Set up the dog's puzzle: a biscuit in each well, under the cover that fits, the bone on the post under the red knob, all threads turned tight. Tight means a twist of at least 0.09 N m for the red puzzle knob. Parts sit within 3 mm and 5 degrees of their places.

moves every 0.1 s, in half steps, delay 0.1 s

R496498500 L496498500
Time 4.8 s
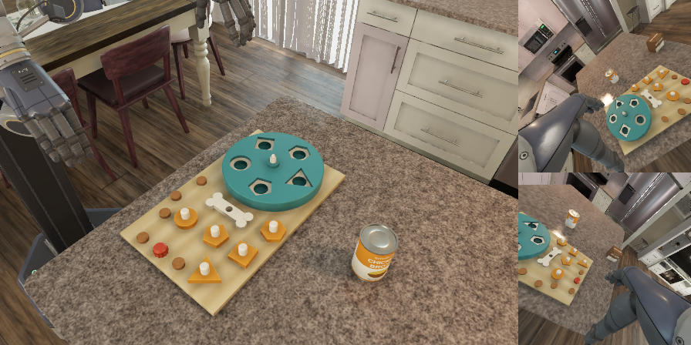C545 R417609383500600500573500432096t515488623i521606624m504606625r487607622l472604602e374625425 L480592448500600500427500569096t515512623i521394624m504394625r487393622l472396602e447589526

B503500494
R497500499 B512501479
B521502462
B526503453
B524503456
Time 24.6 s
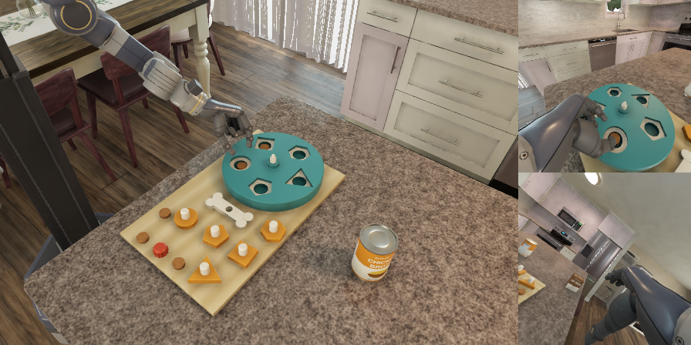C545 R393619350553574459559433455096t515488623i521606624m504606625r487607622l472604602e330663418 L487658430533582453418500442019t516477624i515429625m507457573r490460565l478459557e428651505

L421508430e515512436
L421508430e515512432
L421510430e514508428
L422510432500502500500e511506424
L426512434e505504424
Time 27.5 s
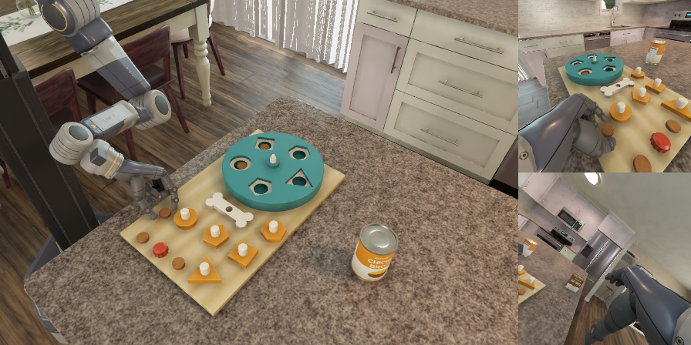C545 R393619350553574459559433455096t515488623i521606624m504606625r487607622l472604602e330663418 L447671393533582453418500443020t515478624i515429625m507457574r490460566l479461560e426658470

hold
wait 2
Lt499495500i499505500
hold
Li500505500
Lt499495500i500507500
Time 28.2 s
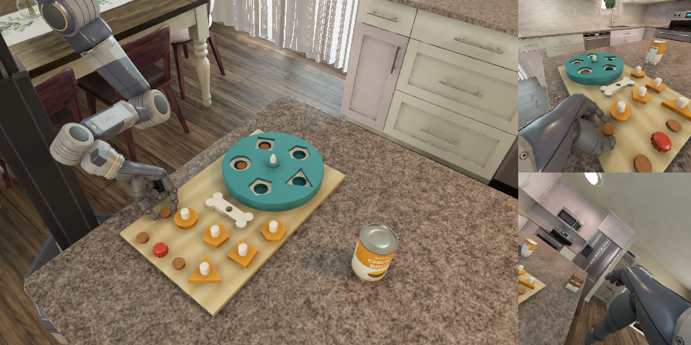C545 R393619350553574459559433455096t515488623i521606624m504606625r487607622l472604602e330663418 L447671393533582453418500443016t516475625i515431626m507457574r490459566l479461560e425658471

Lt500495500
L497502500i500507500
L497498500t500497499i501506498
L497492500t500493498i501510497m500500498r500500498l500500498
L500480500t500490497i502511496m500500497r500500497l501500497
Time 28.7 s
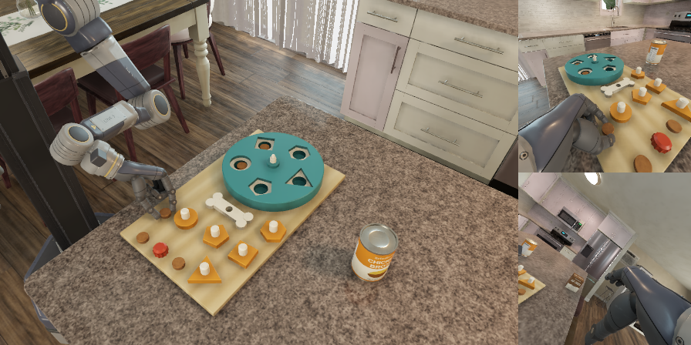C545 R393619350553574459559433455096t515488623i521606624m504606625r487607622l472604602e330663418 L447671393533582453418500443012t515472625i515435626m507457574r490459566l479461560e425658470

L504466505t500492498i501506498
L518450513t501494498i501504499m500500497r500500497l501500497
L536440522500498500500m500500497r500500497e499500498
L559442535500496500500m500500497l500499498e493504511
L574454544500496500500t501494499i501506499m500500497r499499498e509498524
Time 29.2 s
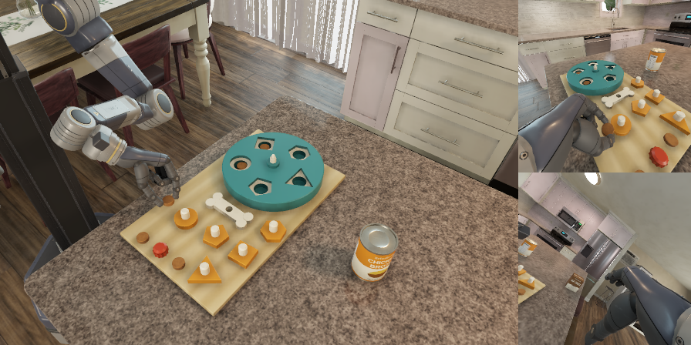C545 R393619350553574459559433455096t515488623i521606624m504606625r487607622l472604602e330663418 L451660395533582453418500442011t515472624i515436626m507456570r491460562l479461556e427657469

L586464549499496498500i500506499e518494535
L589472549l500499499e514494537
L589480549500496500500e512494537
L588484552e510494535
L588488552499496498500e510494535
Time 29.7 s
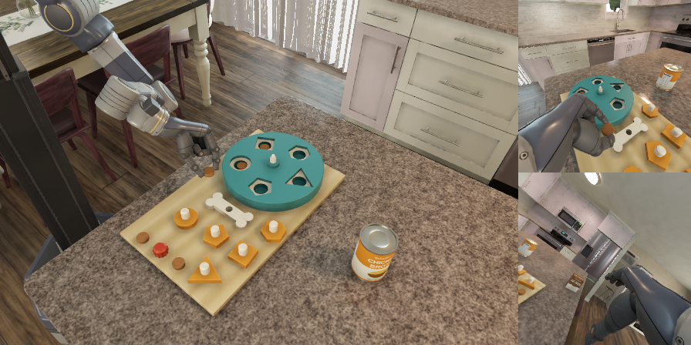C545 R393619350553574459559433455096t515488623i521606624m504606625r487607622l472604602e330663418 L475651408534582454420500440011t516472624i515436626m507456567r490459560l479459554e430656478

L587492551499496498500e512492531
L590496551502496499500e513490528
L590498551502496499500t500493499i501507498r500499499e513488526
L587502551499496498500t500494499i501506498e513488523
L587506551499496498500t501492498i501507498m500500499e513488523
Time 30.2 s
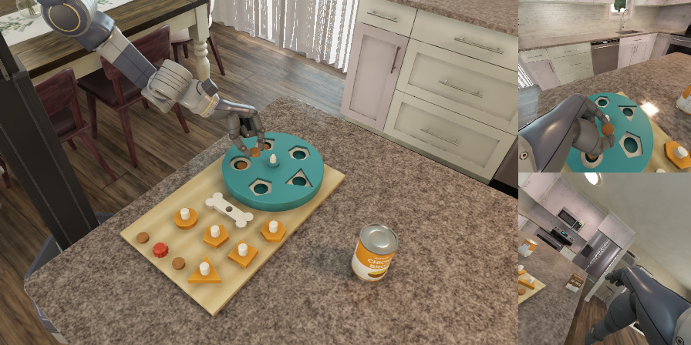C545 R393619350553574459559433455096t515488623i521606624m504606625r487607622l472604602e330663418 L501650422536582456422500437011t516472624i515436626m507456567r490459560l479459554e434653486

L586514549500496500500t501491498i501508498m500499498r500499498l500500499e512488518
L580524546500496500500t501490497i501509497l500499498e508490517
L562536535t501489497i502510497m500499498r500499498e500496513
L540542524t501488497i502511497m500500498r500499498e493504508
L517538512l500500499e490508503
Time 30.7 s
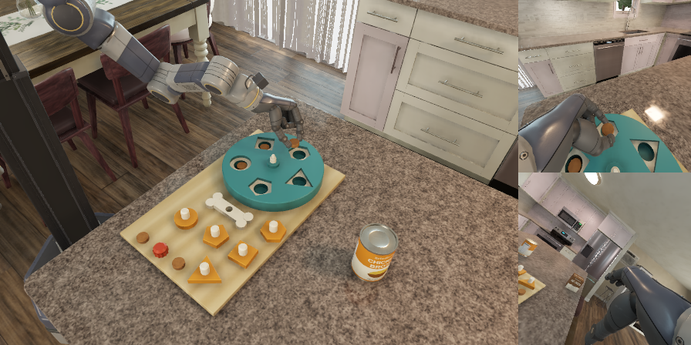C545 R393619350553574459559433455096t515488623i521606624m504606625r487607622l472604602e330663418 L524656435537582456424500435011t515472624i515436625m507455565r490457557l478458552e436650491

L503528503499498498500t501490498i501509498
L497518500t501494499i501506499
L497510500t501495499i500505499m499500501r500501501l501500501
Lm499500502r500501502l501501502
Lm500500503
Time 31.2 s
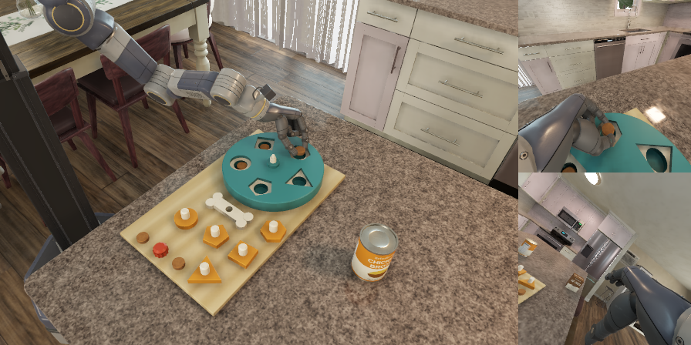C545 R393619350553574459559433455096t515488623i521606624m504606625r487607622l472604602e330663418 L526663437538582456424500434012t516472624i515436626m507455563r490457556l478458551e434652492

Lr500501502
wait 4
L496496501
hold
hold
L497498500
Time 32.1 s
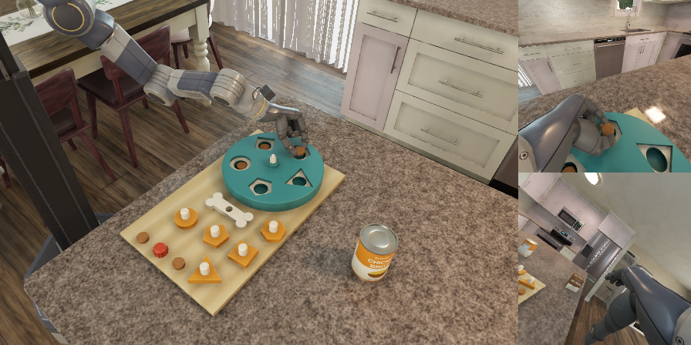C545 R393619350553574459559433455096t515488623i521606624m504606625r487607622l472604602e330663418 L526663436538582456424500434012t516472624i515435626m507456566r490459559l479459553e433652492

hold
Lt500497499i500503499
Lt499500500i500501500
Lt500502500i500498500
Lt500503500i500497500
L497494500t501504500i500496500
L497488500t500504500i500494500m500500502r500500502l500500502
L494478499i500496500m500502504r500501504
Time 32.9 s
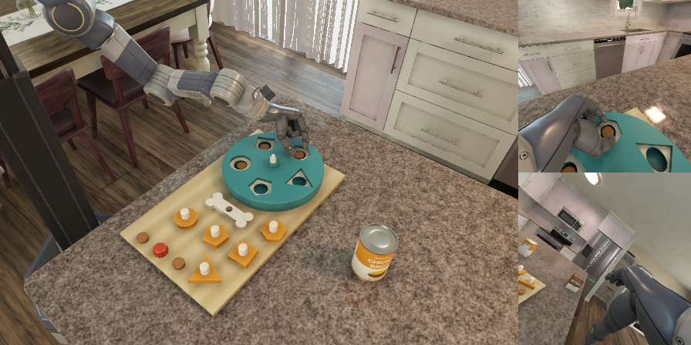C545 R393619350553574459559433455096t515488623i521606624m504606625r487607622l472604602e330663418 L526663436538582456424500434016t516475624i515432626m507455566r490459559l479459553e434652491

L492466496m500501505r500501505
L479456486502502499500m499500505r500501504l500500502
L455450472502506499500m499499504e512492496
L435456460500508500500r500500502e507496492
L422470447500508500500l500500502e500504484
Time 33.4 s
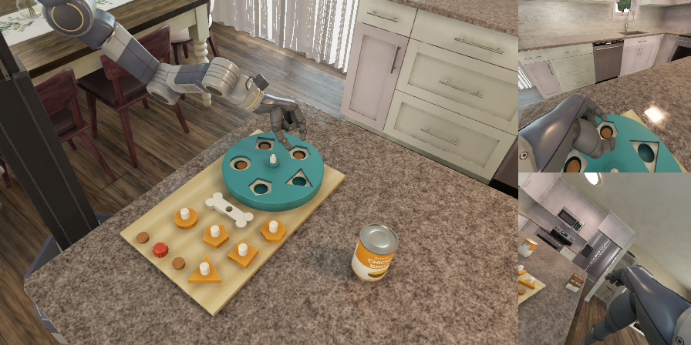C545 R393619350553574459559433455096t515488623i521606624m504606625r487607622l472604602e330663418 L521653433537582456423501436021t516478625i515428626m506456573r490460565l478460556e436650491

L415484442500508500500m500500501e492510478
L412494442500510500500e487512477
L412500442500510500500e488510476
L412504442500508500500l501501502e490510475
L412508442498508501500e490508472
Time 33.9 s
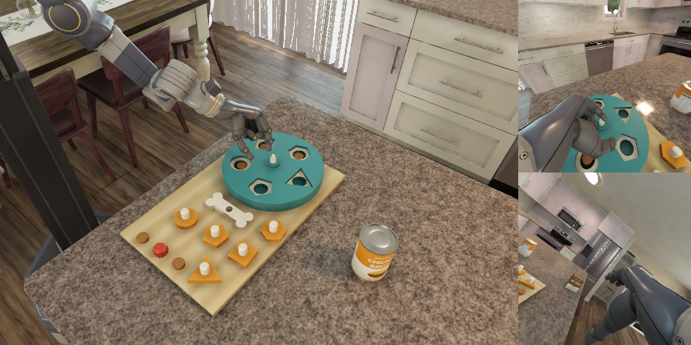C545 R393619350553574459559433455096t515488623i521606624m504606625r487607622l472604602e330663418 L498649417534582453418501443021t516478625i515428626m506456574r490460566l478460558e434653486

L412510442500510503500l500501501
L414512444501510502500
L415514442500508500500e494504467
L415514442500508500500e496502467
L414516444500510500500l501500500e496502463
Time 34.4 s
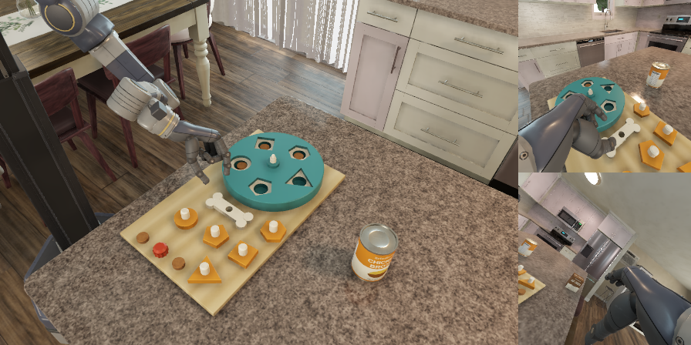C545 R393619350553574459559433455096t515488623i521606624m504606625r487607622l472604602e330663418 L474653401529582450414500449021t516478625i515428626m506456574r490460566l478461560e431655477

L414518444500510500500e496500460
L416520444500510500500e495498455
L418522446500508500500e492498455
L419526447500508500500e489496455
L430526454498508501500e489498460
